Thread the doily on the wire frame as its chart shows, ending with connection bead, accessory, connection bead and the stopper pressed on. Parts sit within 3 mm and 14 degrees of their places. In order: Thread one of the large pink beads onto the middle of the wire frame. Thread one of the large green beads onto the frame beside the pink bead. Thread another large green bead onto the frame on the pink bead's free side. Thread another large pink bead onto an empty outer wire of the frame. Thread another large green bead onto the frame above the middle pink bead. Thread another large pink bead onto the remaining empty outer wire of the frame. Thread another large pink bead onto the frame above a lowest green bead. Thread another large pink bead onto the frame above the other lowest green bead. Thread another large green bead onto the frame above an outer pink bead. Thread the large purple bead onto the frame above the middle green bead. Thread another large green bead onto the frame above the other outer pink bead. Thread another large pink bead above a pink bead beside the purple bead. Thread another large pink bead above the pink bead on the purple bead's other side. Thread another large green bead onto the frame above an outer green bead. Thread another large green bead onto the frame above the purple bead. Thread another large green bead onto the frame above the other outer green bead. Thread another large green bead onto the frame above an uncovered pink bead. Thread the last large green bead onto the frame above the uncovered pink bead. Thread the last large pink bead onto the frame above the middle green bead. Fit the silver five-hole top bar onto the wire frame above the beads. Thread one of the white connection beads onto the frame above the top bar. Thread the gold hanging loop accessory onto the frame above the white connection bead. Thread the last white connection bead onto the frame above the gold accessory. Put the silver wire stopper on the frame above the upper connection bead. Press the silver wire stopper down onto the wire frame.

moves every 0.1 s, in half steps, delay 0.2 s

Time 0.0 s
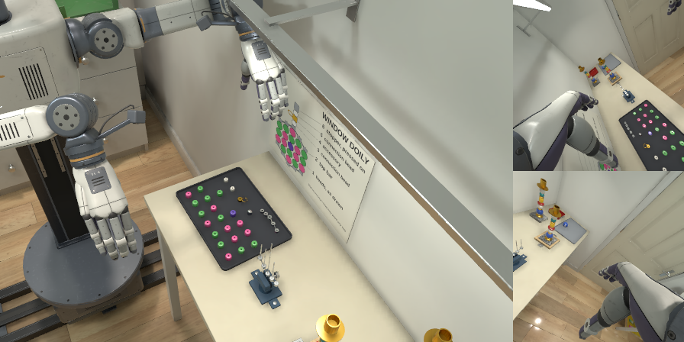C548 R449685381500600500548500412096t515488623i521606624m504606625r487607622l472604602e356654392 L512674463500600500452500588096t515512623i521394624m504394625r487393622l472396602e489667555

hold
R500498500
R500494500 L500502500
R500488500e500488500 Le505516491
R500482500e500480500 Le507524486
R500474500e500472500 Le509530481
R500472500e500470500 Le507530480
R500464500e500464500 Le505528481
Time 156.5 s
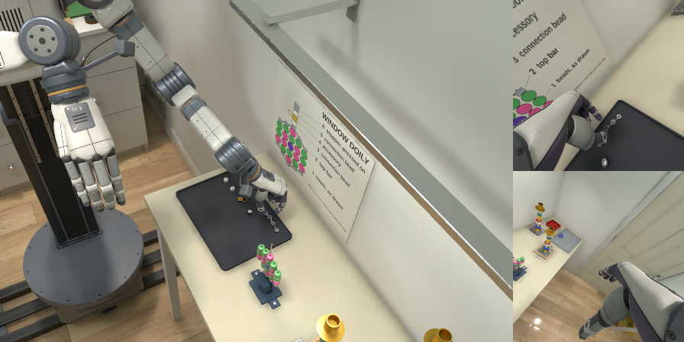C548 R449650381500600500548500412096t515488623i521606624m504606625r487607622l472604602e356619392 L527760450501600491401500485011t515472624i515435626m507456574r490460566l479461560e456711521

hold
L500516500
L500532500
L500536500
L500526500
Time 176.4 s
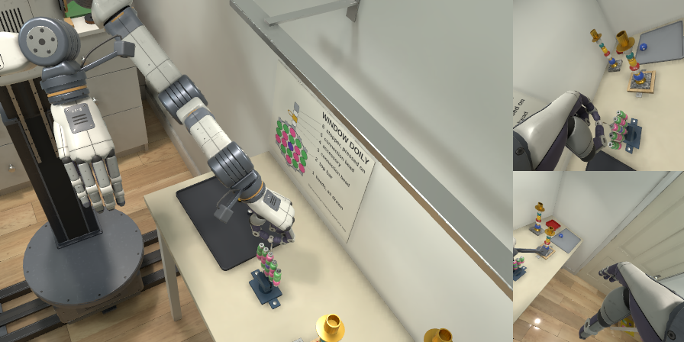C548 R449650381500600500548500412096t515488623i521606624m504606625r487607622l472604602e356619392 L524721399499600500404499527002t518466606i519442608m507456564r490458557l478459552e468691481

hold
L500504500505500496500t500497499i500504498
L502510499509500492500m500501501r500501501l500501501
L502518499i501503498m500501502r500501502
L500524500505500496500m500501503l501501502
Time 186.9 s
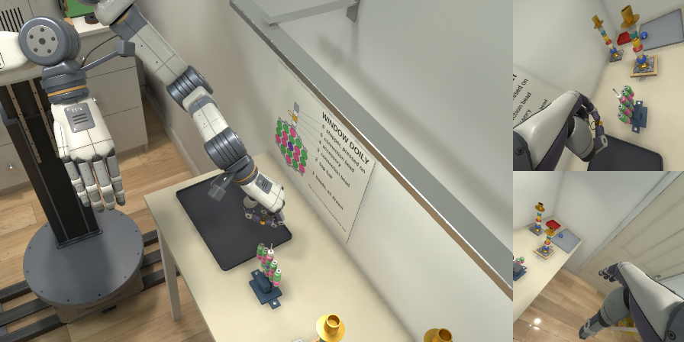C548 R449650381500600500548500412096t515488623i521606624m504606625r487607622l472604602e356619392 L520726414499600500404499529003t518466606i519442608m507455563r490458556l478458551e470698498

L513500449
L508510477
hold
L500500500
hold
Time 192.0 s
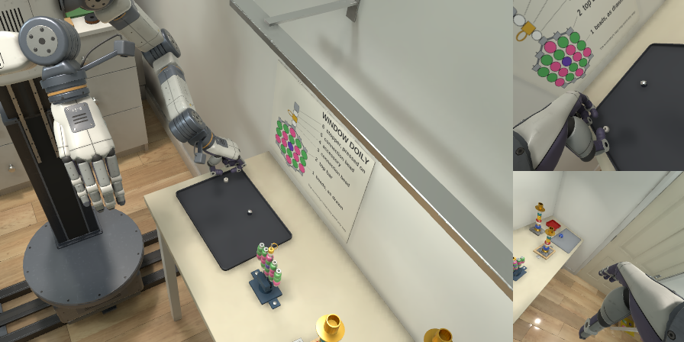C548 R449650381500600500548500412096t515488623i521606624m504606625r487607622l472604602e356619392 L495764486500600500403500476012t518472606i518434608m507456574r491460566l479461559e441707558

hold
L500500500
hold
hold
hold
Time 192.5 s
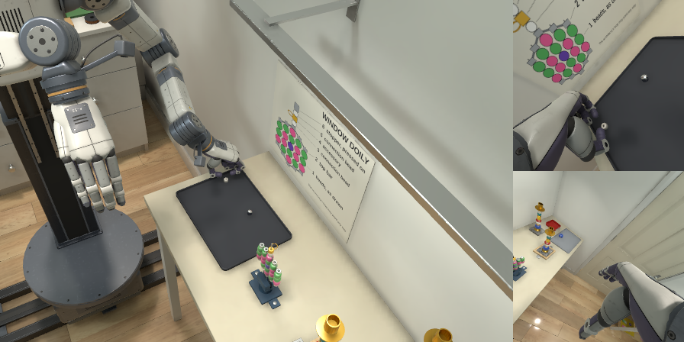C548 R449650381500600500548500412096t515488623i521606624m504606625r487607622l472604602e356619392 L494766486500600500403500476012t518472606i518434608m507456574r491460566l479461559e440707558

hold
hold
hold
hold
hold
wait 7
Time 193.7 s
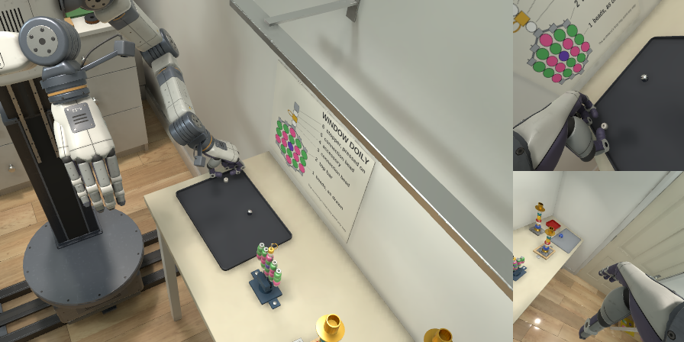C548 R449650381500600500548500412096t515488623i521606624m504606625r487607622l472604602e356619392 L494766486500600500403500476012t518472606i518434608m507456574r491460566l479461559e440707558

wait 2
L502516504
L501532506
L501540506
L499534503
L500520500
hold
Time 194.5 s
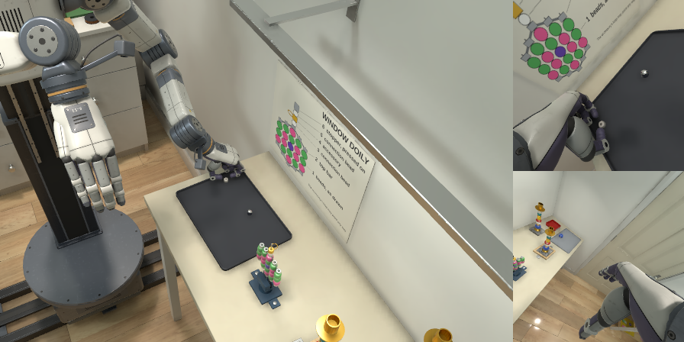C548 R449650381500600500548500412096t515488623i521606624m504606625r487607622l472604602e356619392 L495771487500600500403500476012t518472606i518434608m507456574r491460566l479461559e439708557

hold
L500500500
hold
Lt500495500i501505500
hold
Li500505500
Lt500498500i500505500
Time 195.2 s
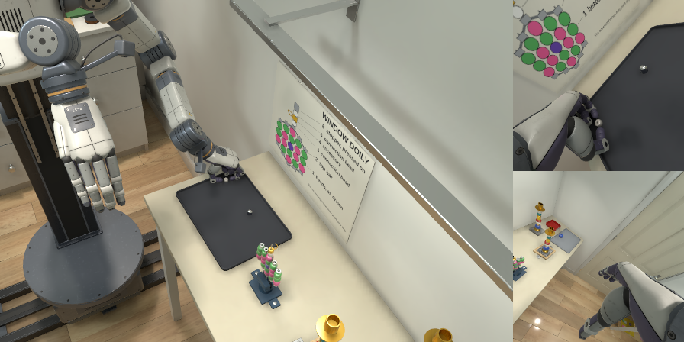C548 R449650381500600500548500412096t515488623i521606624m504606625r487607622l472604602e356619392 L495774487500600500403500476008t518470607i518437608m507456574r491460566l479461559e438709557

Li500505500
Lt500502500i500501500
Lt500500499i500501499m499500499
Lt501497497i501503497m500500497r499500497l500500498
Lt501495497i501504497l501500497
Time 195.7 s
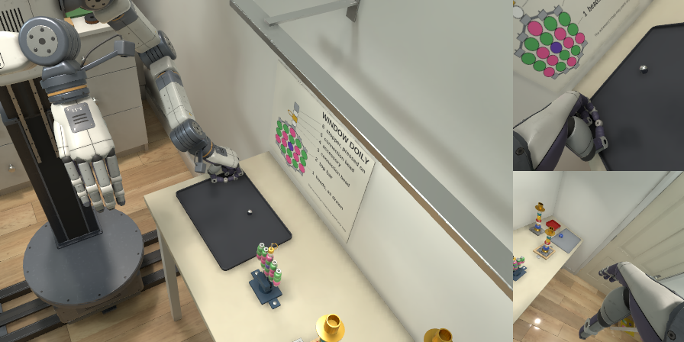C548 R449650381500600500548500412096t515488623i521606624m504606625r487607622l472604602e356619392 L495774487500600500403500476004t518468607i518441608m507456574r491460566l479461559e438708557

Lm500500497r500500497
Lt500495498i501506498m500500497r500500497l501499498
L500496500t500495499m500500497l501500498
L502480495m500500497r500500497l500500498
L503452488m500500497l500500498
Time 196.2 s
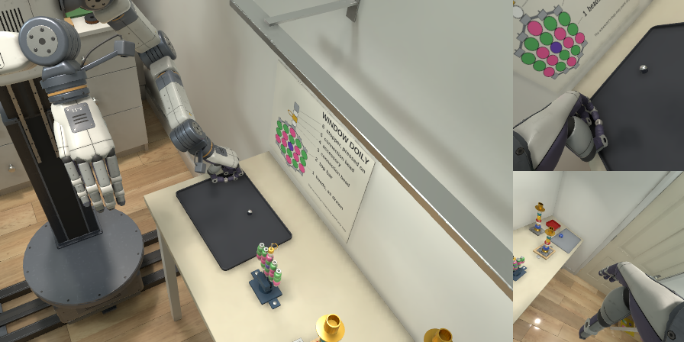C548 R449650381500600500548500412096t515488623i521606624m504606625r487607622l472604602e356619392 L495774487500600500403500476002t518466605i519442607m506456569r490460562l479460556e438709557

L513432464500504500500m500500497r500499497l500500498e530496485
L522426434500510500500e547500462
L531430406500518500500m500500497r500499498l500499498
L534436392501524502500
L537440388501528502500
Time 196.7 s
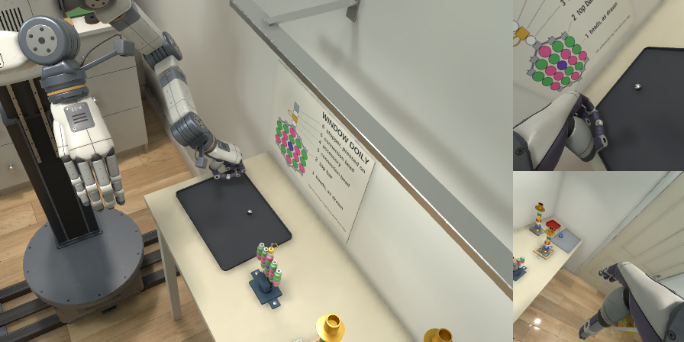C548 R449650381500600500548500412096t515488623i521606624m504606625r487607622l472604602e356619392 L497761479501600500402501479002t518466606i519442608m507456565r490459558l479460553e443708554

L537442388500528500500m500499499r499499499l500499499
L535442389498528501500e555492415
L536442391498526501500e552486414
L536442391500526500500r500499499e549482411
L535442389500526500500e543480408
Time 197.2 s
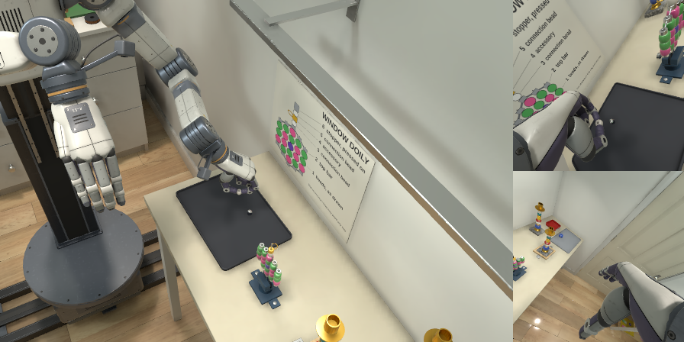C548 R449650381500600500548500412096t515488623i521606624m504606625r487607622l472604602e356619392 L506747453500600500400500501002t518466606i519442608m507455563r490458556l478458551e456709535

L535442389500528500500
L536442391497528499500
L536442391497522499500
L535442389498514501500
L535442389500506500500
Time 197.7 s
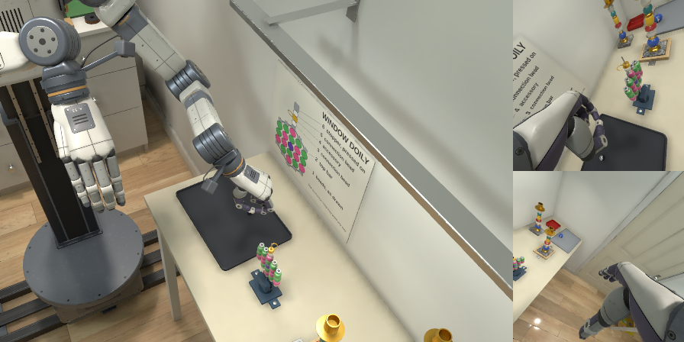C548 R449650381500600500548500412096t515488623i521606624m504606625r487607622l472604602e356619392 L515734428500600500403500523002t518466606i519442608m507455563r490457556l478458551e467703514

L535442389
L530456402
L523476427
L514494457
L507498482
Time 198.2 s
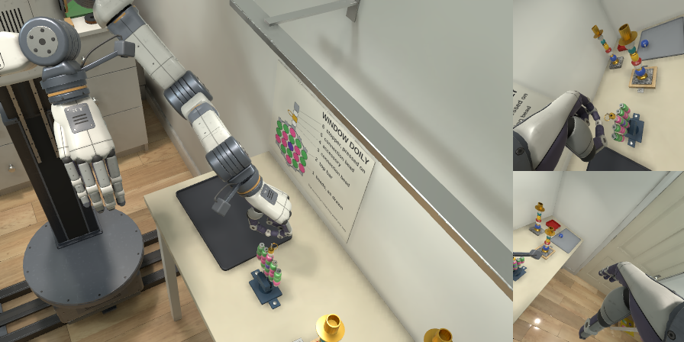C548 R449650381500600500548500412096t515488623i521606624m504606625r487607622l472604602e356619392 L523722403499600501404499527002t518466606i519442608m507455563r490457556l478458551e470693487

hold
hold
hold
L500506500
L503512501
L503520501
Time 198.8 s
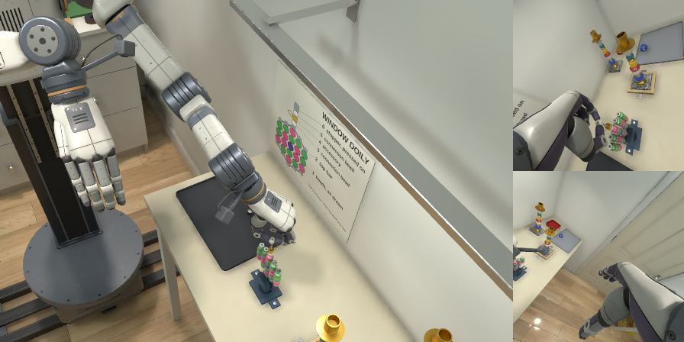C548 R449650381500600500548500412096t515488623i521606624m504606625r487607622l472604602e356619392 L524721399500600500404500527002t518466606i519442608m507455563r490457556l478458551e470690481

L501524502
L500528500
L499528498
L500520500
hold
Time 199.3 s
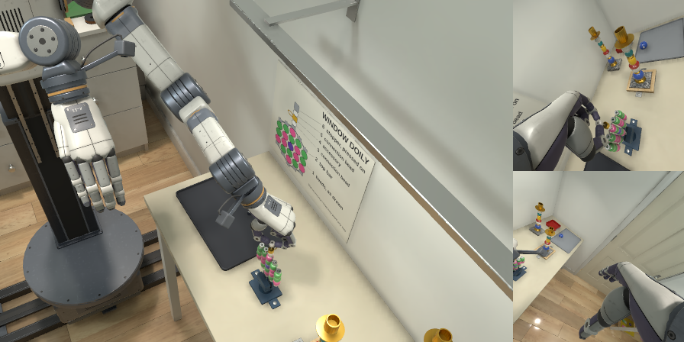C548 R449650381500600500548500412096t515488623i521606624m504606625r487607622l472604602e356619392 L525725399500600500404500527002t518466606i519442608m507455563r490457556l478458551e469691482

hold
hold
L500498500t501496499i501505498
L500496500t500499499i500502499
L500488500t500501500i500499500
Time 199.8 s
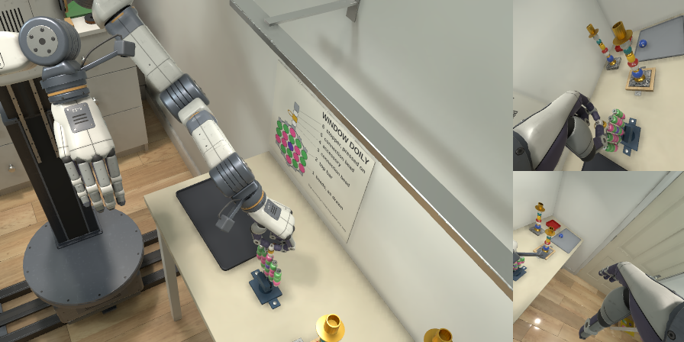C548 R449650381500600500548500412096t515488623i521606624m504606625r487607622l472604602e356619392 L525728399500600500404500527002t518466606i519442608m507455563r490457556l478458551e469691482

L500482504t500503500i500497500
L494492531t500506500i500495500
L487514562t500507501i499492499m500501505r500500503l500502504e510530570
L480542591t500503500i499495500m500501506r500501504l500501503e506544600
L481556602t499500500m500500506r500502507l501502506
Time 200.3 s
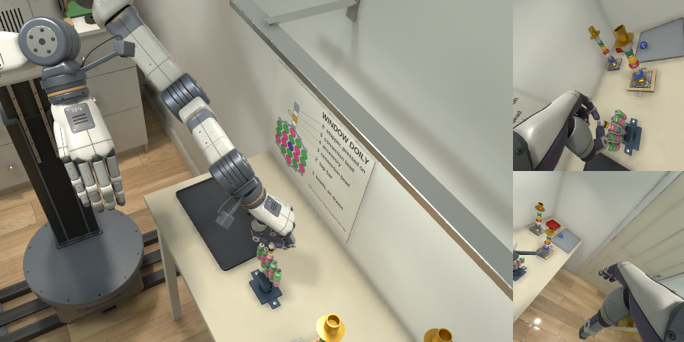C548 R449650381500600500548500412096t515488623i521606624m504606625r487607622l472604602e356619392 L524725400500600500404500527007t518469606i519439608m507455563r490457556l478458551e469692484

L479566607m500500506r500501504l501500503
L480568605m500500505r500500504l500500503
L478568605m500500504r500500502l500500502
L479566603r500500502
L478568605r500500502
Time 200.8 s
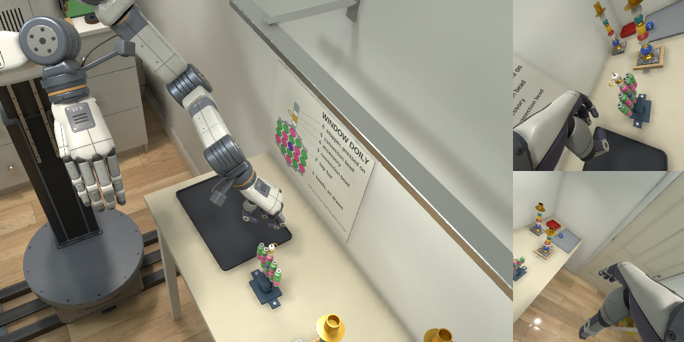C548 R449650381500600500548500412096t515488623i521606624m504606625r487607622l472604602e356619392 L519738423500600500404500527012t517472606i518434608m507456572r490459563l478460557e468702508

L480568606l501500501
L479570603r500501501e477498603
L481570593r500501501
L486566565l500501501
L492558536
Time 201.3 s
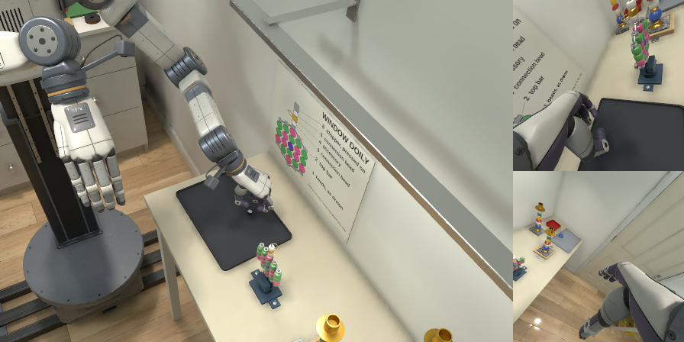C548 R449650381500600500548500412096t515488623i521606624m504606625r487607622l472604602e356619392 L514754448500600500404500527012t517472606i518434608m507456574r490459566l479460559e463705534

L497538514
hold
hold
hold
hold
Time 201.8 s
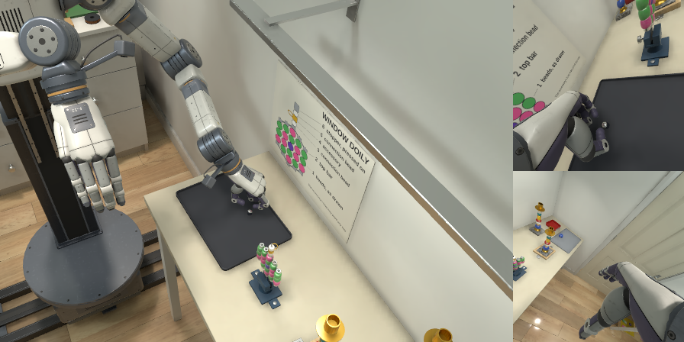C548 R449650381500600500548500412096t515488623i521606624m504606625r487607622l472604602e356619392 L512765457500600500404500527012t517472606i518434608m507456574r490460566l478461560e459705541

hold
hold
hold
hold
hold
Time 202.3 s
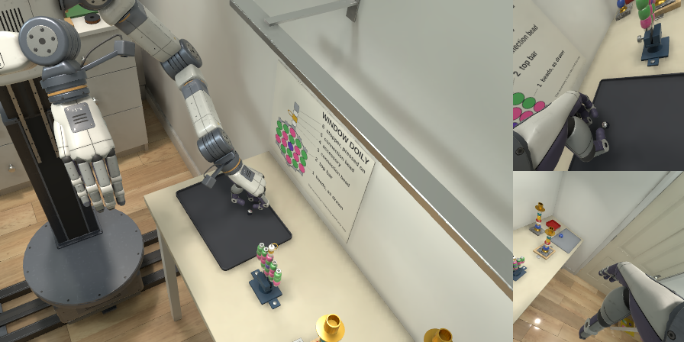C548 R449650381500600500548500412096t515488623i521606624m504606625r487607622l472604602e356619392 L512765457500600500404500527012t517472606i518434608m507456574r490460566l478461560e459705541

hold
hold
hold
hold
hold
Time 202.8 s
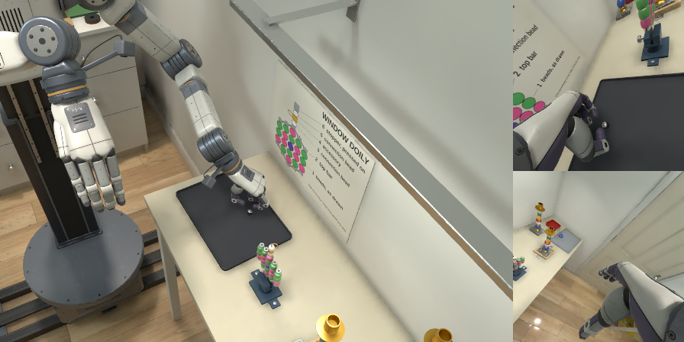C548 R449650381500600500548500412096t515488623i521606624m504606625r487607622l472604602e356619392 L512765457500600500404500527012t517472606i518434608m507456574r490460566l478461560e459705541

hold
hold
hold
hold
hold
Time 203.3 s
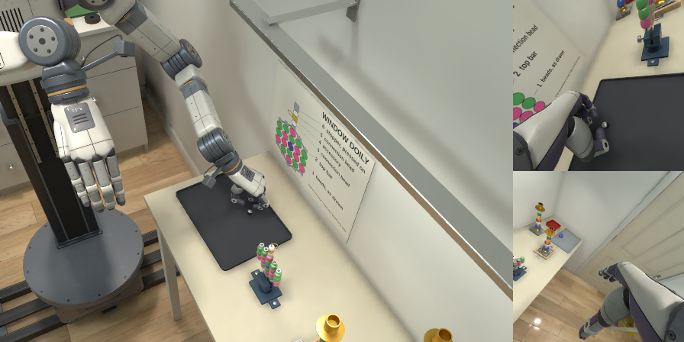C548 R449650381500600500548500412096t515488623i521606624m504606625r487607622l472604602e356619392 L512765457500600500404500527012t517472606i518434608m507456574r490460566l478461560e459705541

L504520498
L506538499
L506550499
L504540500
L500526500
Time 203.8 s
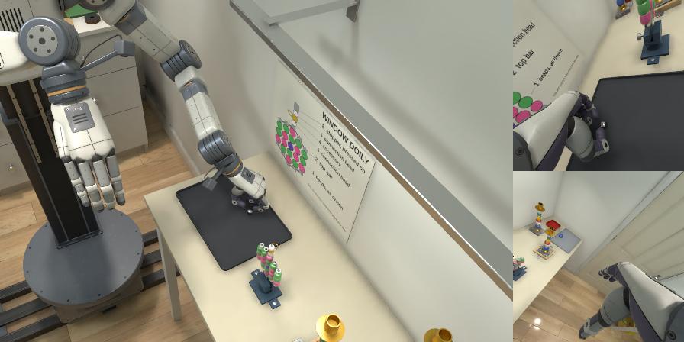C548 R449650381500600500548500412096t515488623i521606624m504606625r487607622l472604602e356619392 L513768457500600500404500527012t517472606i518434608m507456574r490460566l478461560e458706540

hold
hold
L500500500
hold
hold
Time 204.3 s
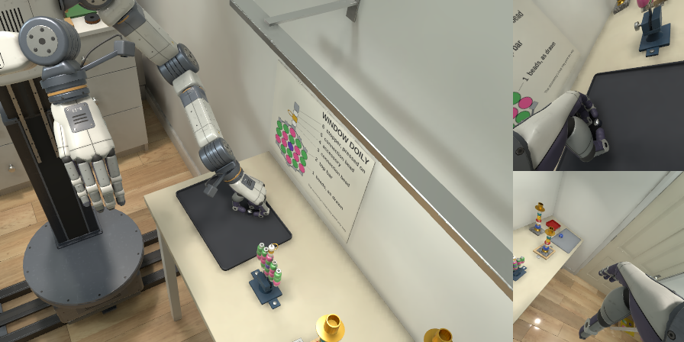C548 R449650381500600500548500412096t515488623i521606624m504606625r487607622l472604602e356619392 L513774457500600500404500527012t517472606i518434608m507456574r490460566l478461560e457707539

hold
hold
hold
Lt500495500i500505500
hold
Li500505500
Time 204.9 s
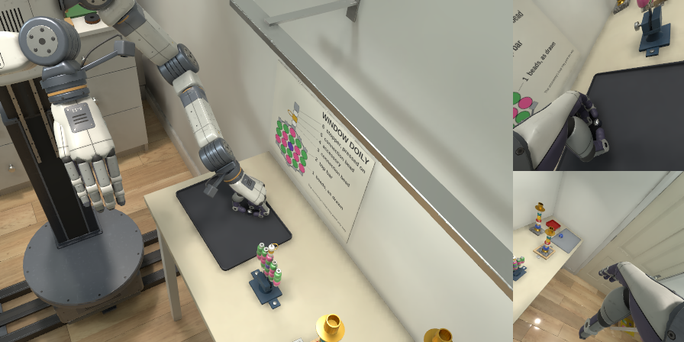C548 R449650381500600500548500412096t515488623i521606624m504606625r487607622l472604602e356619392 L513774457500600500404500527012t517472606i518434608m507456574r490460566l478461560e457707539

Li501505500
Li501505500
Li500501500
Lt501500498i500502498r500500499l500499499
Lt501497497i500503497m500500497r500500497l501500498
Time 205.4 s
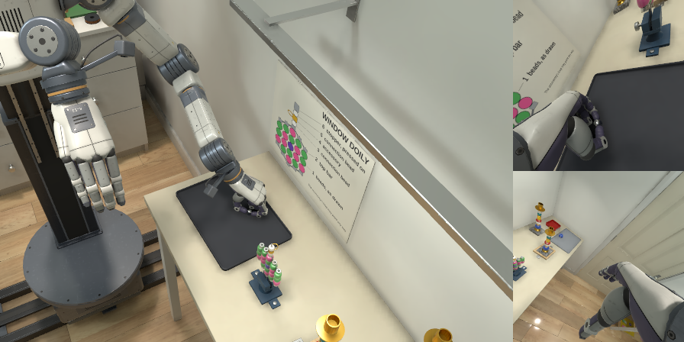C548 R449650381500600500548500412096t515488623i521606624m504606625r487607622l472604602e356619392 L513774457500600500404500527004t517468607i518441609m507456574r490460566l478461560e457707539

Lt501495497i501505497l501500497
Lm500500497r500500497l501499497
Lt500495499i501506498m500500497r500500497l501499497
L500496500m500500497r500500497
L501484497i501507497m500500497r500500497l500500498
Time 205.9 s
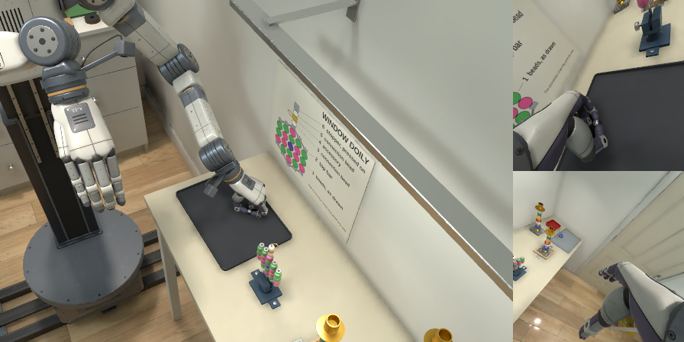C548 R449650381500600500548500412096t515488623i521606624m504606625r487607622l472604602e356619392 L513774457500600500404500527003t518466605i518442607m507456571r490460563l479461557e457707539

L501458493m500500497r500500497l500500498
L504432479
L509416450m500500497r500499498l500499498e531488471
L513410425
L516412410
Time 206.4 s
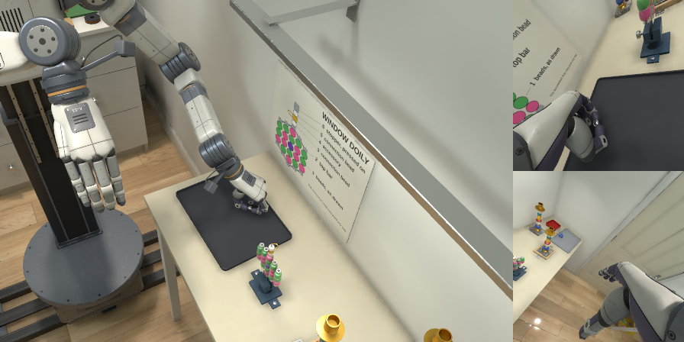C548 R449650381500600500548500412096t515488623i521606624m504606625r487607622l472604602e356619392 L513767456500600500404500527002t518466606i518442608m507456566r490460559l479460553e458706539

L516416406m500499498r500499499l500499499
L517418403
L517416403
L518416405r499499499l500500499
L516418406
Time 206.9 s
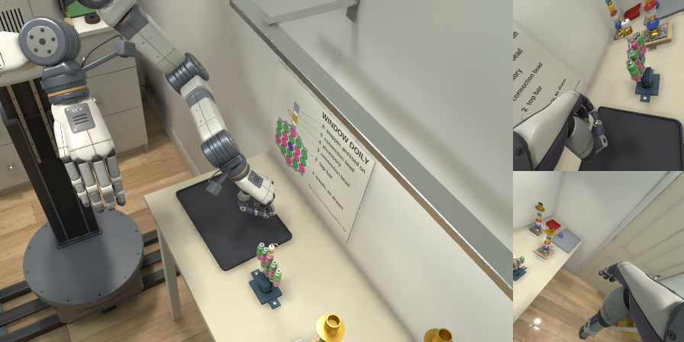C548 R449650381500600500548500412096t515488623i521606624m504606625r487607622l472604602e356619392 L517747436500600500404500527003t518466606i518442608m507455563r490459557l478458552e466704522

L517418403
L517420403
L517422403
L515440409
L511472430
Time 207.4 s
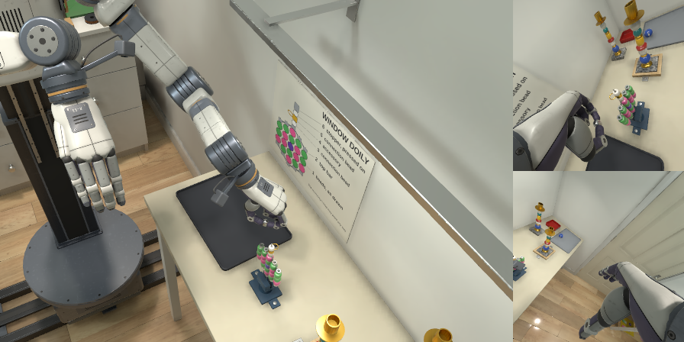C548 R449650381500600500548500412096t515488623i521606624m504606625r487607622l472604602e356619392 L521728414499600500404499527003t518466606i518442608m507455563r490458556l478458551e470697497

L507500451
L504510479
hold
hold
L500500500
